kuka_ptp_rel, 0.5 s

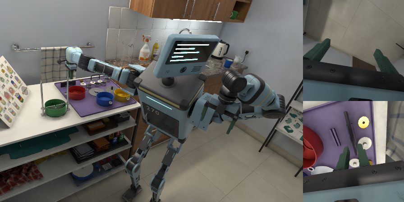R joints 133 64 95 54 -106 -79 81, 72 -850 84, 0 0 -100, -30 -95 0, 21. L joints 31 123 40 112 -40 109 -137, 305 341 425, 0 0 -100, 0 100 0, 110. Torso joints 384. Base. Camera 1134 427 921, -78 -38 -50, -53 82 20

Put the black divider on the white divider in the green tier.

R: PTP_REL {A1 -4.55, A2 1.66, A3 8.06, A4 -1.20, A5 -1.15, A6 4.16, A7 0.04}
